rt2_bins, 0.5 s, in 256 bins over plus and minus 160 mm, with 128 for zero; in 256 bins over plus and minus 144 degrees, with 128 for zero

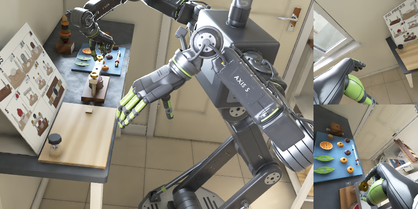R 416 -326 124, 0 -3 -100, -85 -53 1, 15, tips 13 25 124, 15 65 125, 7 45 63, -10 43 56, -22 41 51. L 407 359 325, 0 -1 -100, -100 0 0, 96, tips 15 12 123, 21 -106 124, 4 -106 125, -13 -107 122, -28 -104 102. Base. Camera 613 987 806, -28 -78 -56, -96 26 13

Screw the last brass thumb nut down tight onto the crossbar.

0 128 129 128 128 127 75 254 129 128 128 128 128 128 128 128 128 128 128 128 128 128 128 128 128 128 128 128 128 0 128 128 128 128 128 128 128 128 128 128 128 128 128 128 128 128 128 128
